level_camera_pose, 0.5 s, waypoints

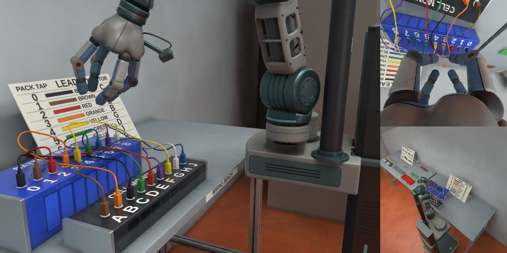R -192 85 699, -48 87 8, -73 -34 -59, 39, tips 0 -29 157, 30 0 158, 0 29 158, -29 0 158. Base. Camera 360, 0 23 97, 100 1 0
R452521425452587508427466441039t500500500i500500500m500500500r500500500 B500500500

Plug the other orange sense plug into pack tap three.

done
